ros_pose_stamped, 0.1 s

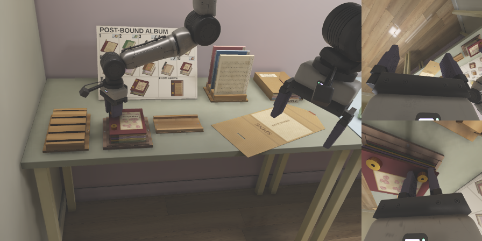R 222 -429 71, 0 0 -100, -37 -93 0, 28. L 473 183 389, 9 -14 -99, -24 -96 12, 94. Base. Camera 1021 177 693, -77 -33 -54, -45 89 9
right_pose: {position: {x: 0.2215, y: -0.4285, z: 0.0714}, orientation: {x: -0.982, y: 0.189, z: 0.001, w: 0.000}}
right_gripper: {position: 0.0284}
left_pose: {position: {x: 0.4726, y: 0.1827, z: 0.3891}, orientation: {x: 0.990, y: -0.115, z: 0.053, w: 0.065}}
left_gripper: {position: 0.0940}
base: {forward: 0.0000, left: 0.0000, turn_left: 0.000}

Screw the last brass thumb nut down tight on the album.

right_pose: {position: {x: 0.2214, y: -0.4295, z: 0.0714}, orientation: {x: -0.996, y: 0.090, z: 0.001, w: 0.000}}
